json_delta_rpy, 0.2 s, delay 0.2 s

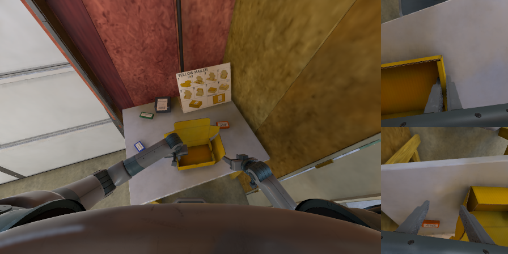R 422 -241 92, 55 17 -82, -13 99 11, 76. L 432 82 30, 3 2 -100, -16 99 1, 9. Base. Head 0 57. Camera 122 -2 893, 54 0 -84, 0 -100 0

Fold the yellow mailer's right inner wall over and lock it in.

{"right": {"position": {"x": 6.9, "y": 21.3, "z": 8.2}, "rotation": {"roll": -3.8, "pitch": 5.1, "yaw": -0.1}}, "left": {"grip": 0.05}}
